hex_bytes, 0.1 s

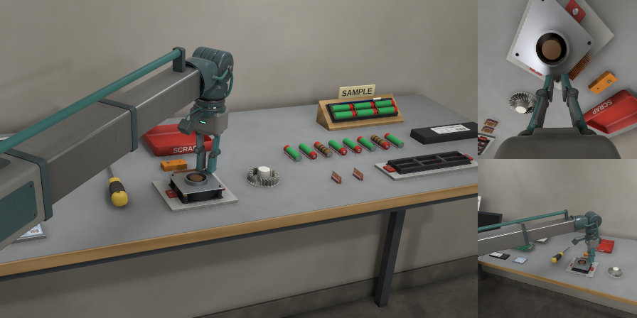R -25 651 1370, 0 100 0, -89 0 45, 14. Camera 1501, 3 42 91, 100 -7 0

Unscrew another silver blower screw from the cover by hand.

800800800800800800DA6
